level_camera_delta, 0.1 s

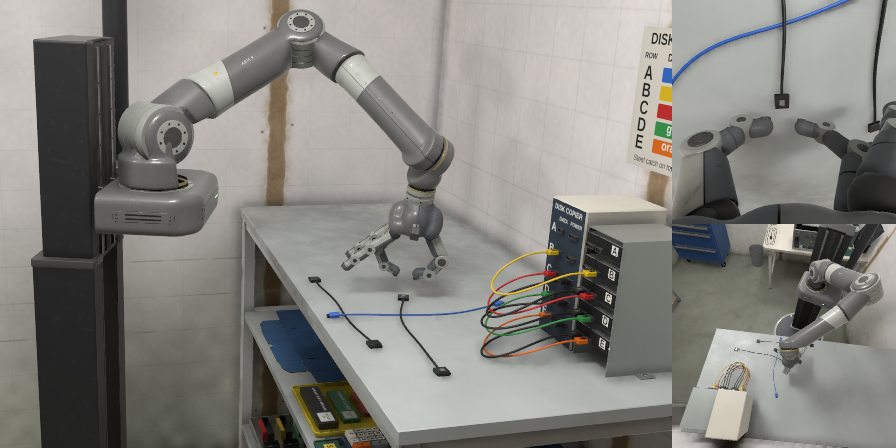R 174 561 1705, -9 99 15, -98 -11 15, 26, tips 0 -26 158, 30 124 157, 0 24 160, -30 125 157. Base. Camera 613, 1 26 97, 100 -5 0

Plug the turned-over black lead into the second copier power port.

R498505494527501497501t500499500m500500500r500499500 B500500500
